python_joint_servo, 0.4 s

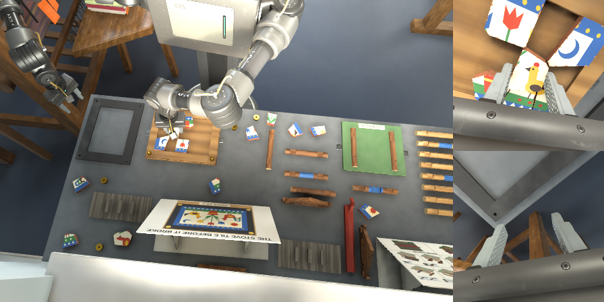R joints 116 71 -130 120 -73 0 -115, 385 -473 122, 0 0 -100, 94 -34 0, 64. L joints 88 -15 -111 95 -70 -3 33, 379 -78 41, 0 0 -100, 25 -97 0, 46. Torso joints 685. Base. Camera 840 232 1179, -34 -7 -94, -21 98 1
right.servo_j([2.025, 1.248, -2.264, 2.095, -1.273, -0.008, -2.002])
right.gripper.move(0.064)
left.servo_j([1.543, -0.260, -1.938, 1.650, -1.215, -0.058, 0.583])
left.gripper.move(0.046)
torso.move(0.685)
base.move(0.000, 0.000, 0.000)

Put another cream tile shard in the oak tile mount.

left.servo_j([1.533, -0.261, -1.945, 1.635, -1.211, -0.057, 0.572])
left.gripper.move(0.061)
